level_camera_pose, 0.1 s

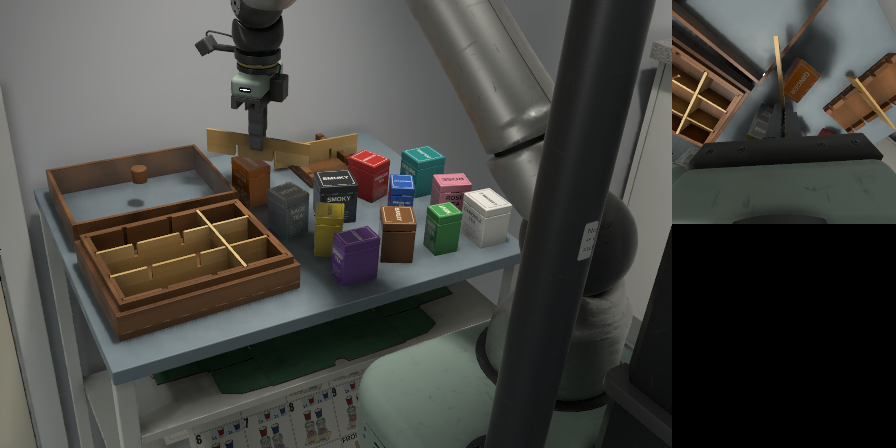R -105 498 1115, -1 100 2, 25 -1 97, 3. Base. Camera 620, 2 50 87, 100 -4 0
R474624529499600502525499597003 B500500500

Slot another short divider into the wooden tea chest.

R470624517499600502539499592000
